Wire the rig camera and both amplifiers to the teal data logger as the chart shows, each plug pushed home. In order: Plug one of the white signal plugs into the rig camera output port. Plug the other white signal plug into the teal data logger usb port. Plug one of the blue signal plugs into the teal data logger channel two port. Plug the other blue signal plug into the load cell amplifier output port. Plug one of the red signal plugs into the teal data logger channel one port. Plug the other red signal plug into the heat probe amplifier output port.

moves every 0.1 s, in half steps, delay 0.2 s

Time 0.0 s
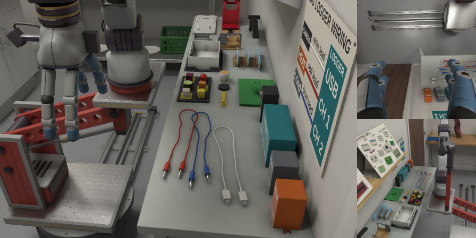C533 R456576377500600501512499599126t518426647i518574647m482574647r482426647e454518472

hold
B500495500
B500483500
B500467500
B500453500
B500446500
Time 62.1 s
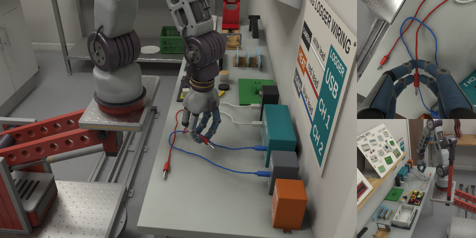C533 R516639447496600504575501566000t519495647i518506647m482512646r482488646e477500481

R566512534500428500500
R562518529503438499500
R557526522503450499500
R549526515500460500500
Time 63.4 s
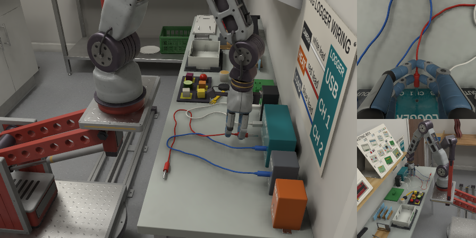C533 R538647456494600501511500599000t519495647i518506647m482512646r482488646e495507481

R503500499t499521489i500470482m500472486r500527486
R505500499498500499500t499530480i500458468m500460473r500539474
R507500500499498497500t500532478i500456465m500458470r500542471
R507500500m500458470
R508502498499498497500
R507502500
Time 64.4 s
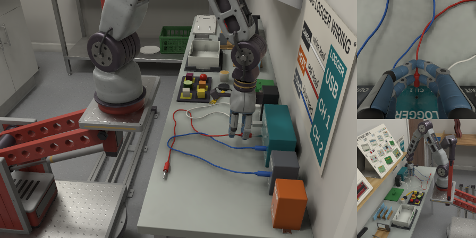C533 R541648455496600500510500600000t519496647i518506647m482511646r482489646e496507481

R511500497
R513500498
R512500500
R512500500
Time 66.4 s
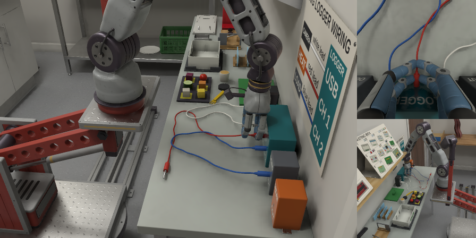C533 R550647454495600501510500600000t519496647i518506647m482511646r482489646e501510480

R523502497
R525502496
R501502498498500499500
hold
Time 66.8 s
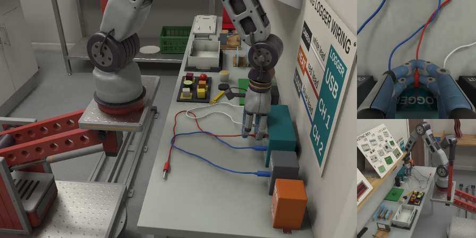C533 R550647454495600501510500600000t519496647i518506647m482511646r482489646e501511480

R503502499
hold
hold
hold
R503502499501500498500
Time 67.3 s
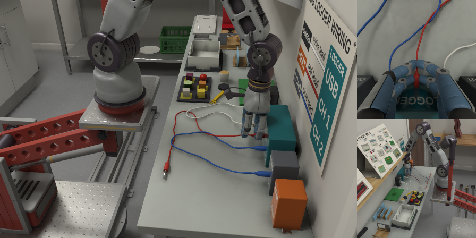C533 R550647454495600500510500600000t519496647i518506647m482511646r482489646e501510481

hold
hold
R500502500
R498502499
hold
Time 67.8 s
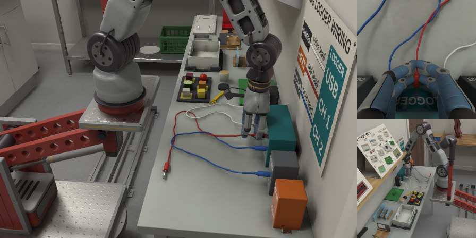C533 R550647454496600501510500600000t519496647i518506647m482511646r482489646e500510481

hold
R500502500t499527481i500461470m500462474r500537475
Rt500509492i500482487m500481489r500518490
Rt500486499i500510498m500506499r500494499
R500500500t500479500i500522500m500516501r500484501
R489490498t500476501i500526501m500518501r500483501
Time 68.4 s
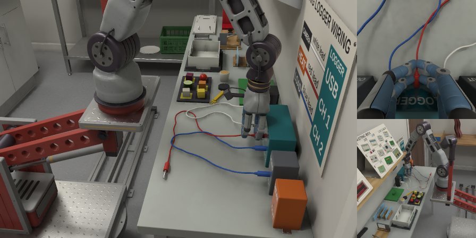C533 R550647454496600501510500600000t519494646i518505646m482512646r482488646e500510480

R473478498500502500500t500486501r500486501
R449468493500514500500t500496500i500507500m500505500r500495500
R429466486500530500500i500500501
R413472479500552500500m500498500
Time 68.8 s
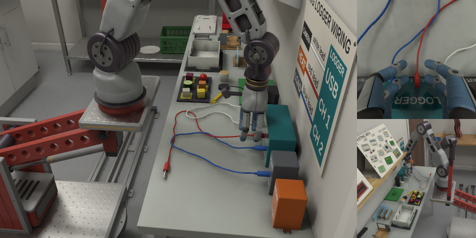C533 R546644454496600501511500599041t519471646i518529646m482528646r482472646e494507482

R410480475500570500500i500498500
R413488474500578500500r500501501
R418494474499580502500
R422498475501580503500
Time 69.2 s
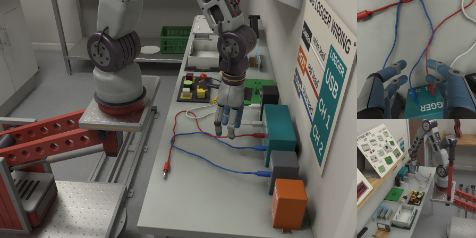C533 R528639450498600502551500586039t519472646i518527647m482527646r482472646e481501482

R425500474502580501500
R425504474500578500500
R425508474500576500500
R427512473500568500500
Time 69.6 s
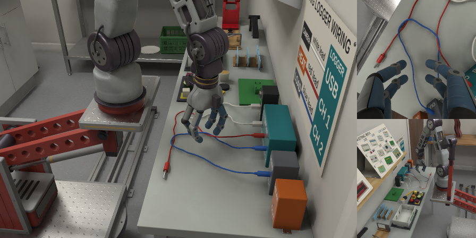C533 R511638444499600504591499542038t519472646i518527646m482527646r482473647e472499481

R434514475499558502500
R442518480499548502500
R452522483499536502500
R468522488500522500500
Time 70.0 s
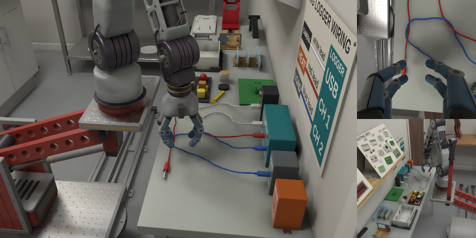C533 R496641439501600504600499495038t519472646i518527646m482527646r482473647e467498478

R483520493500510500500
R492512498
hold
hold
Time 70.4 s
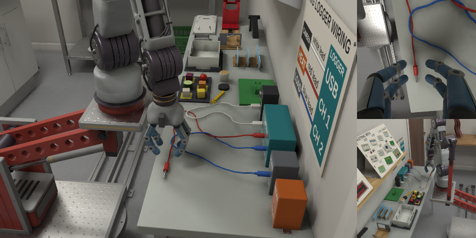C533 R490645437502600504598499480038t519472646i518527646m482527646r482473647e467500474

hold
hold
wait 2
R499510502500498500500t500503500i500497500m500497500r500504499
R499520502502494501500t500506500i500496500m500496500r500506499
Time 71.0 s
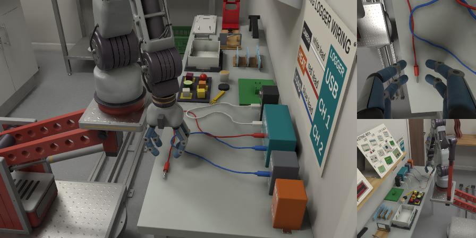C533 R490646437501600504598499481038t519472646i518527646m482527646r482473647e467500474

R499524502502492501500t500504500i500496500m500496500
R499522502500494500500t500504500i500496500m500496500r500505500
R499522502500494500500t500504500i500496500m500496500r500504500
R500522500i500496500m500496500
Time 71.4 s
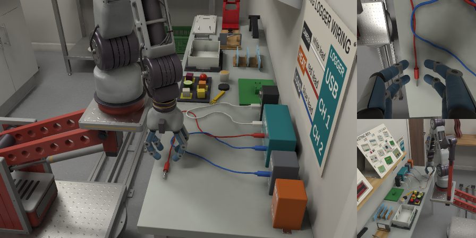C533 R490650437501600504599500485029t519477646i518523646m482523646r482478646e469502470

R500522500i500495499m500495499r500505499
R500522500t500510496i500484494m500484494r500516494
R500520500t499500500i500500501m500499500r500500501
R500516500t500505499i500493498m500493498r500507498
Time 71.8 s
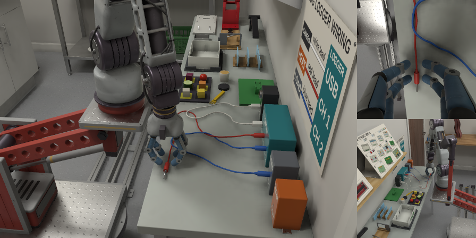C533 R490655437501600505599500487017t519483646i518516645m482516645r482485645e472504465

Rt500496502i500507503m500508503r500491503
R500504500500498500500m500506503r500493502
Rm500508503r500492503
R502502501500500500500t500498501m500507503r500493503
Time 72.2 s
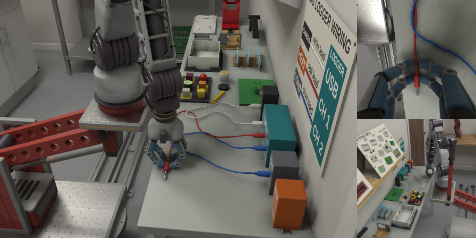C533 R490657437501600504599500487016t519483646i518516646m482515645r482485645e473505463

Rr500493503
Rm500507502r500493502
R499504502m500506502r500493502
Rt500503500i500497500m500499501r500500501
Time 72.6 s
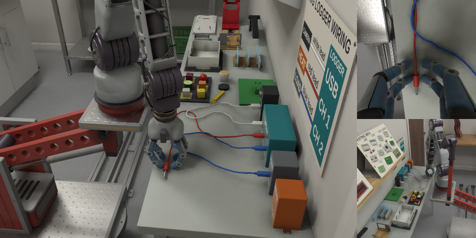C533 R490656437501600504599500487020t519481647i518518646m482518646r482483646e473505464

Rt500505500i500496500m500496500r500504500
Rt500505500i500496500m500495500
R499504502t500505500i500495500m500495500r500505500
Rt500505500i500496500m500495500r500505500
Rt500505500i500495500m500495500
Rt500505500i500495500m500498500r500499500
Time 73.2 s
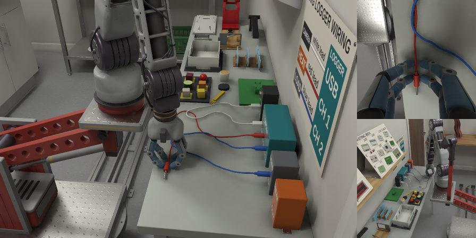C533 R490656437501600504599500488009t519487647i518513646m482515647r482486646e473505464

Rt500505500i500495500m500500499r500499500
Rt500505500i500495500m500500499
Rt500506500i500495500
Rt500506499i500494499m500501500
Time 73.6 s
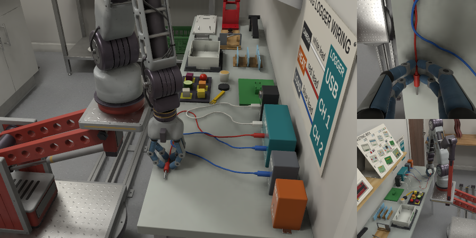C533 R490656437501600504599500488000t519493647i518509647m482514646r482486646e473505464

Rt500506499i500493499
Rt500504498i500496498
Rt500508496i500490496m500494498r500507498
Rt500512494i500484492m500487495r500513495
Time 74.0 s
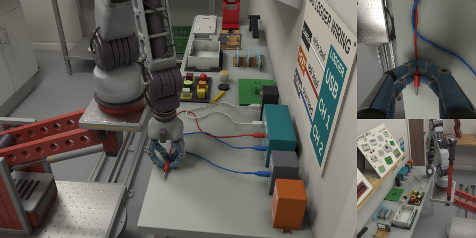C533 R490656437501600504599500488000t519494648i518508648m482515646r482486647e473505464

Rt500515493i500479490m500483494r500517493
Rm500484494
hold
Rt500513493
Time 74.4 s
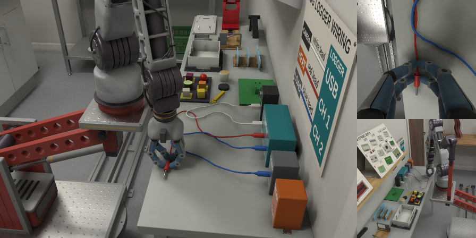C533 R490656437501600504599500487000t519496647i518508647m482513646r482488646e473505464

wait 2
R500488500
R503470495500498500500
R514448480500488500500
R526436464500474500500
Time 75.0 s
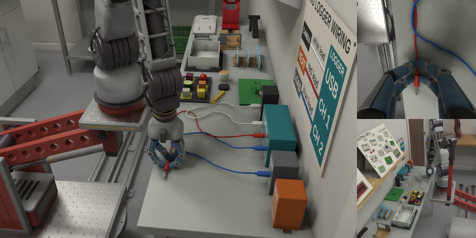C533 R490655437501600504599500488000t519496647i518508648m482513646r482488646e472503466

R540438445499452502500
R554448428501432503500
R560464422502422501500
R559478423502420501500
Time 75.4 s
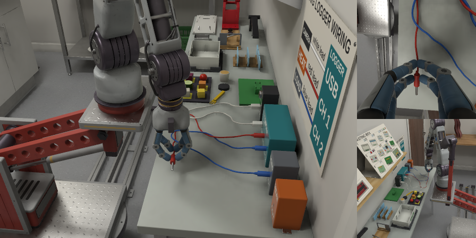C533 R496642428499600504599500514000t519496647i518507648m482513646r482488646e470501471

R558490425500420500500
R560498426500420500500
R562504427500422500500
R562510430499424502500
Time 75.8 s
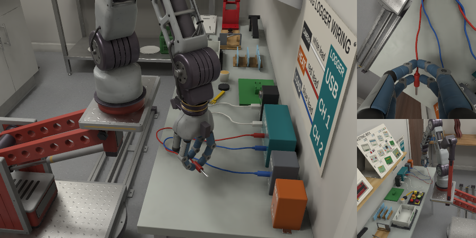C533 R509638411496600504574500567000t519496647i518507648m482513646r482488646e477507462

R559516435499432502500
R558524441500442500500
R551528453500458500500
R541528466498472499500
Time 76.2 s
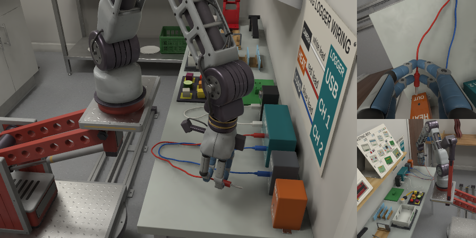C533 R522640397494600502530500596000t519496647i518507648m482513646r482488646e487516452

R529524482498484499500
R519520491
R511512497
hold
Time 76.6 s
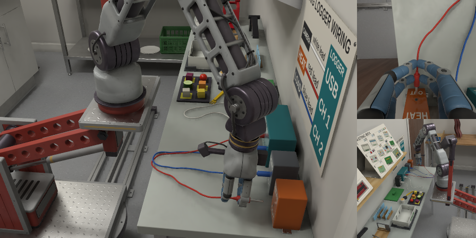C533 R530646390493600501511500599000t519496647i518507648m482513646r482488646e492522448

hold
hold
hold
hold
hold
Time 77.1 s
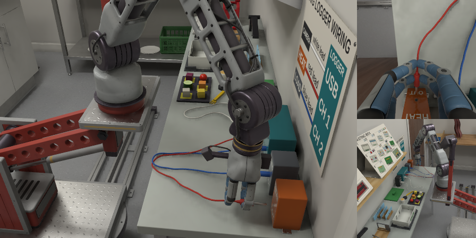C533 R530647390494600500511500599000t519496647i518507647m482513646r482488646e492522448

R501500498t500521488i500470482m500475487r500526487
R504500498501498498500t500530479i500458468m500462475r500538474
R506500497t500532477i500456465m500460472r500540471
R508500498498496499500r500539472
R508502498498496499500
R506502497501496498500
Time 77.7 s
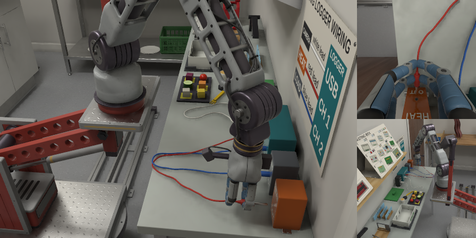C533 R531647390494600501510500599000t519497647i518506647m482512645r482490645e493522447

R508502498
R510500499
R510500499
R510500499
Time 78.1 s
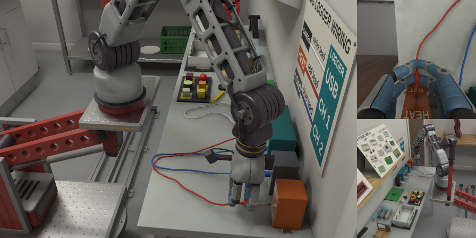C533 R533647389495600501508500600000t519498646i518507647m482512645r482490645e494523447

R513500498
R513500498
R512500500
R512500500
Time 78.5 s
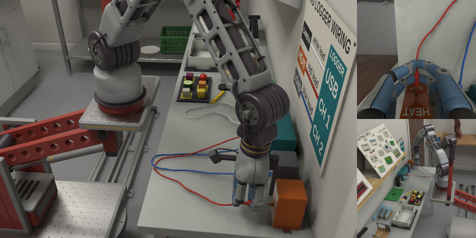C533 R536647389495600501508500600000t519498646i518507647m482512645r482490645e495524447

R510500499
R513500498
R514500499498498499500
R517500499
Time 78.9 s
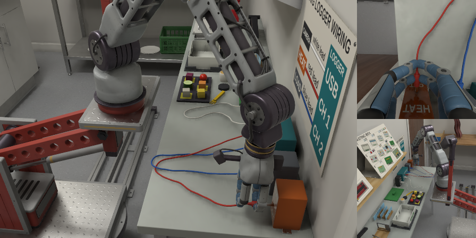C533 R537647389495600501508500600000t519498646i518507647m482512645r482490645e496525446

R515500497
R515502497
R517502499
R522500499
